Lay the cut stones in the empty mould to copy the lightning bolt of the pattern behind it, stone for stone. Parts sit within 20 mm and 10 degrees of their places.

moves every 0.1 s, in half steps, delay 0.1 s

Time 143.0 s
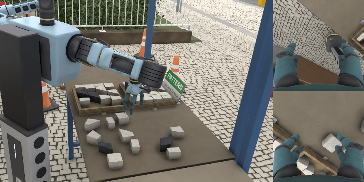C526 R511682579499600501451501413095t519444631i519555631m481555631r481445631e523607508 L376639691500600500580500440112t519566631i519434631m481434631r481566631e312601651

R579500364497566500500e422440406
R581500365499568498500
R581500365500568500500
R579506364500566500500
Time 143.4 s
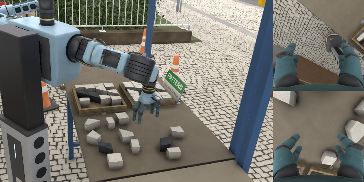C526 R528682553499600501418500443096t519444631i519556631m481556631r481444631e506593487 L376639691500600500580500440112t519566631i519434631m481434631r481566631e312601652

R581512363497566500500
R582520364497566500500e462482477
R576526372499562498500e479496487
R554520411499544498500
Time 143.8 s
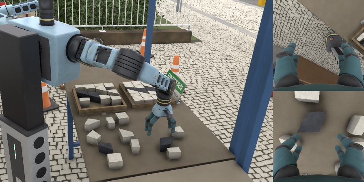C526 R542685533499600501403499475096t519444631i519556631m481556631r481444631e500590483 L376639691500600500580500440112t519566631i519434631m481434631r481566631e312601652

R527510454
hold
hold
hold
